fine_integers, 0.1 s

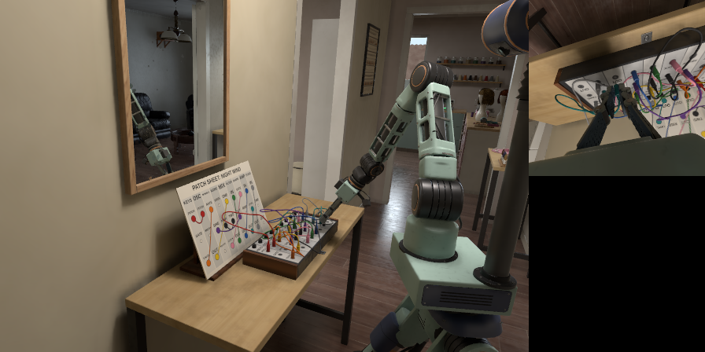R 277 -402 905, 51 -20 -83, 38 92 1, 11. Base. Camera 409 964 1450, 8 -96 -28, -100 -9 3
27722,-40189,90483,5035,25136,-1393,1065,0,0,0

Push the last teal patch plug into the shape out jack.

27767,-40055,89883,4969,25031,-1565,0,-7,29,0
